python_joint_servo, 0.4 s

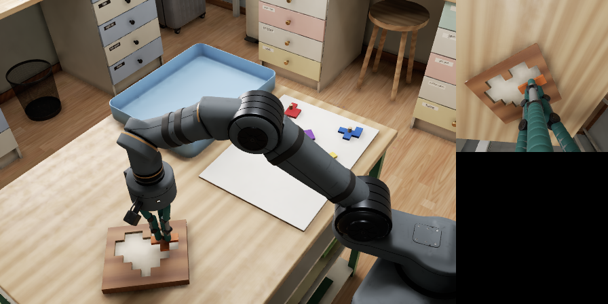R joints -15 -13 40 76 -21 77 36, 595 243 65, -1 0 -100, -50 -86 0, 10. Torso joints 652. Camera 24 651 957, 48 -55 -68, -78 -62 -5
arm.servo_j([-0.260, -0.221, 0.691, 1.323, -0.371, 1.341, 0.630])
arm.gripper.move(0.010)
torso.move(0.652)

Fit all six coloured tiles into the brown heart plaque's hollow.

arm.servo_j([-0.265, -0.224, 0.700, 1.335, -0.357, 1.301, 0.657])
arm.gripper.move(0.006)
